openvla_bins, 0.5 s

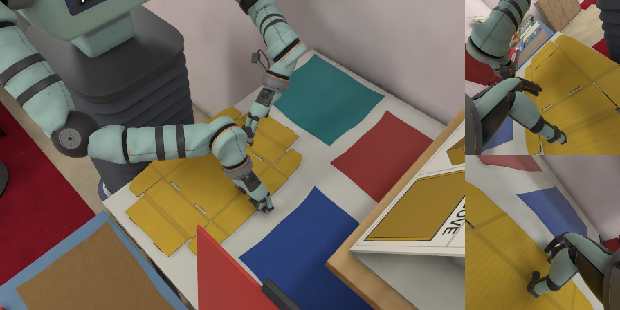R 47 109 879, -9 50 86, 71 63 -30, 27, tips 13 12 90, 13 67 91, 5 37 63. L 63 -70 930, 1 58 81, 51 -70 49, 81, tips 13 10 103, 18 -89 104, 3 -89 106. Base. Camera 780, -1 -58 -81

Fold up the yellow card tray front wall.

120 121 132 128 128 128 85 128 128 128 128 128 128 128 128 128 128 128 128 128 128 128 254 128 128 128 128 128 128 128 128 128 128 128 128
